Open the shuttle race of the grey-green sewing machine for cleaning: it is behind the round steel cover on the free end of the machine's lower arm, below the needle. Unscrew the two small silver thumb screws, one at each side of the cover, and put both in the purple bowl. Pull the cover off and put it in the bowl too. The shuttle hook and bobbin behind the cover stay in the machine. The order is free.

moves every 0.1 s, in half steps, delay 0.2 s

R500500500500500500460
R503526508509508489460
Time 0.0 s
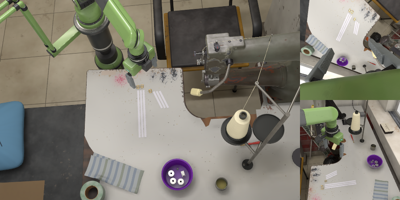C567 R462775386500600500568500573104

R510564521522522468460
R520596530534532452460
R532604532538536447460
R544600531538536447460
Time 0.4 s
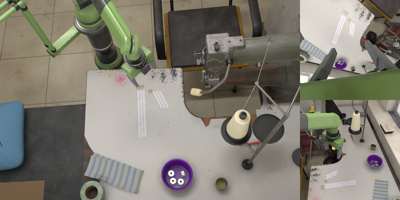C567 R464785389518598511574479564070

R552596530538538445460
R558592528540538445473
R562586525538538445500
R571580521538536447500
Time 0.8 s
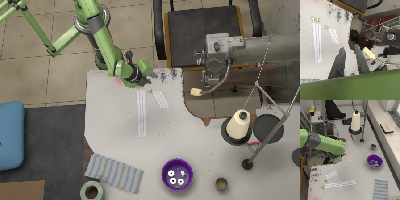C567 R473804395555580526572440535014

R577574518538536447500
R585568514538538445500
R589562513538538445500
R596552509538538445500
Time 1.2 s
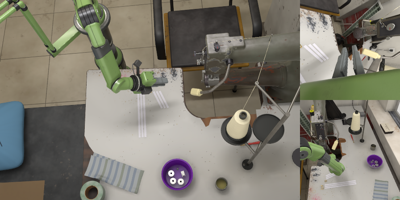C567 R487819399584548526550413501014

R602544506538538445500
R606534502534534452500
R616528501527526462500
R594516503516516475500
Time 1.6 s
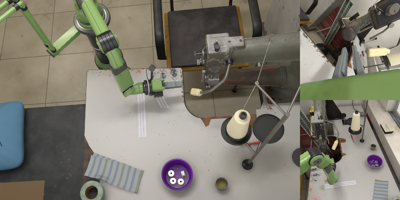C567 R506828400599512510514406470014

R554506504507508486500
R516498501
hold
hold
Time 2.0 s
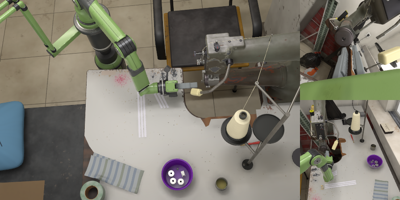C567 R517831400600500503501407462014

hold
hold
R502498500
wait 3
R521510484
R540518469
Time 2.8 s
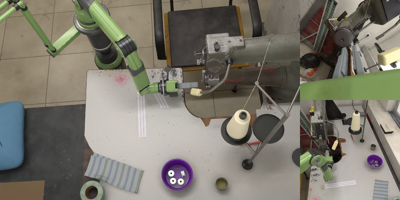C567 R518830400600500503501407463014

R544516475
R535508491
R526502498
R520502499
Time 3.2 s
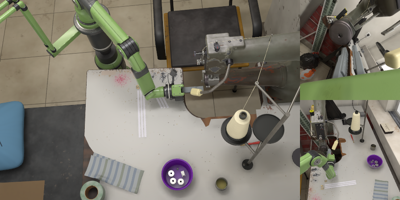C567 R525833396600500504501407463014

R512500499500500500500
hold
hold
hold
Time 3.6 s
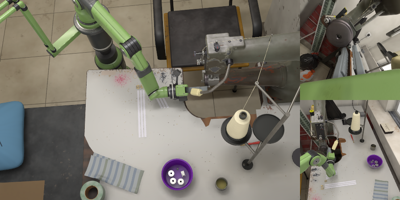C567 R528833396600500504501407463014

R500500500
hold
R500502500
hold
hold
hold
R500500500500500500486
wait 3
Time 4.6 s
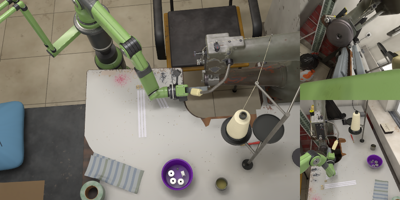C567 R528833396600500504501407463014

hold
hold
R498500502494500500500
R498498500458500499500
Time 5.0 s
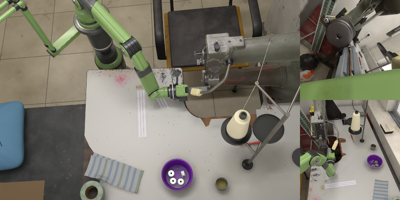C567 R528833396600500504501407463007

R498494500418498498500
R498492502390498496500
R498492502392500496500
R498496502426500496500
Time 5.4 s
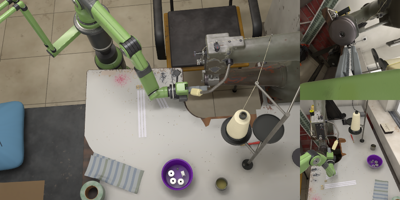C567 R528832396600500504500400506007

hold
R498502502
hold
hold
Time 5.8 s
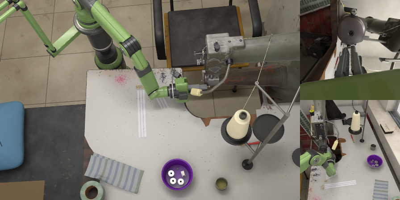C567 R528831396600499504498407537007

R498502502500500502510
R498502502500500502506
hold
hold
R492500497
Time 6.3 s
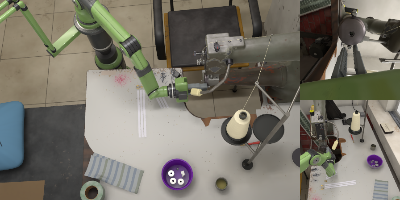C567 R527832396600500504499407538014

R480500499
R473500518520500499500
R476498556558500502500
R485500589588500503500
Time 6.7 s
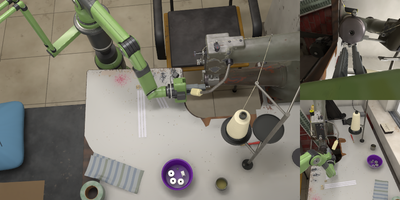C567 R524832397600500504499406534014

R494500602602500504500
R504500587588500503500
R514500557558498502500
R520500532530498500500
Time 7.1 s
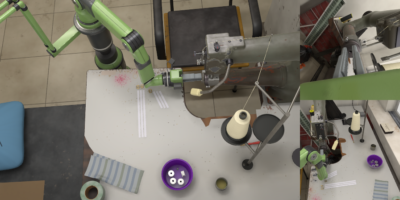C567 R523831414600500504501403475014

R521500512
R518500503
hold
R502500500500500500500
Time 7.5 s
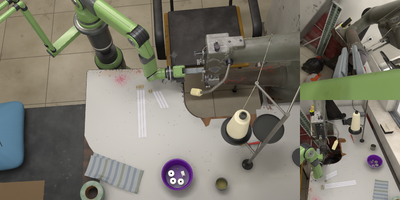C567 R526831418600500504501407462014

hold
R500500500
R500500500500500500486
hold
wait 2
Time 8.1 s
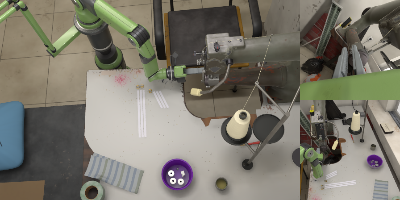C567 R527831418600500504501407462011

hold
hold
R500502502492500499500
R500504502458500499500
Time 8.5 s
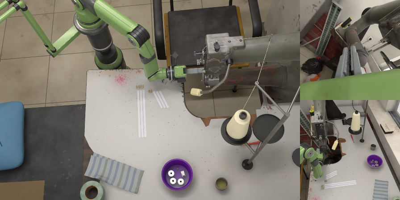C567 R527831418600500504501407462007

R500508502418500498500
R500510502392500498500
R500510500392500496500
R500508500428500499500
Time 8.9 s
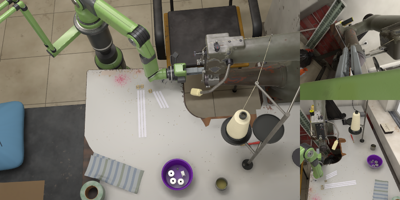C567 R527832418600500504499400506007

R500504500468500500500
R500504502492500501500
R500502502
hold
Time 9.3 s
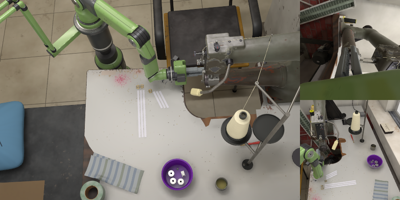C567 R527833418600500504498407538007

R498502502502500502540
R492502501502500500540
R480502501524500502540
R466500497566500503540
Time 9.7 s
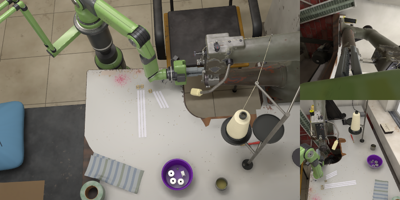C567 R526833418600500504499407538015

R467498491602500504540
R479494482616500503540
R492490475616500503529
R498490472618500505500
